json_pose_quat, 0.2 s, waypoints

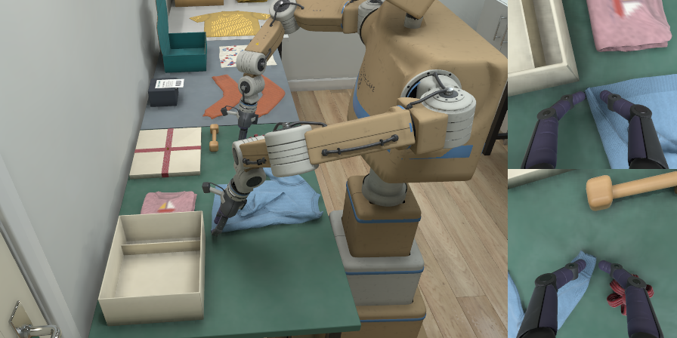R 426 -291 825, 17 6 -98, -16 -98 -9, 18, tips 0 -18 146, 0 17 147. L 492 100 829, 41 -13 -90, -13 -99 9, 22, tips 0 20 146, 0 -19 146. Base. Camera 392 987 1694, -1 -80 -60, -100 2 -1
{"right": {"position": [0.426, -0.291, 0.825], "rotation": [0.037, -0.992, 0.084, -0.083], "gripper": 0.018, "thumb": [0.000, -0.018, 0.146], "index": [0.000, 0.017, 0.147]}, "left": {"position": [0.492, 0.100, 0.829], "rotation": [0.057, 0.974, -0.056, 0.214], "gripper": 0.022, "thumb": [0.000, 0.020, 0.146], "index": [0.000, -0.019, 0.146]}, "base": [0.000, 0.000, 0.000]}

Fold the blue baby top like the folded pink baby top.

{"right": {"position": [0.426, -0.291, 0.813], "rotation": [0.037, -0.992, 0.082, -0.083], "gripper": 0.019, "thumb": [0.000, -0.019, 0.146]}, "left": {"position": [0.492, 0.100, 0.819], "rotation": [0.052, 0.974, -0.051, 0.216], "index": [0.000, -0.019, 0.147]}}
